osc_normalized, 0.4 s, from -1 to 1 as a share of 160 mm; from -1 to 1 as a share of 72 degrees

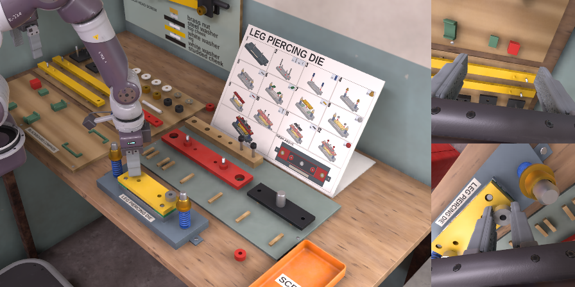R 308 -338 69, -1 0 -100, 56 83 0, 23. L 371 217 157, 1 0 -100, 0 100 0, 94. Base. Camera -284 -1207 934, 56 56 -61, 71 -71 0

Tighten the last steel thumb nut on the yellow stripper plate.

[0.000, -0.001, -0.007, -0.008, 0.007, -0.635, 1.00, 0.000, 0.000, 0.000, 0.000, 0.000, 0.000, -1.00, 0.000, 0.000, 0.000]
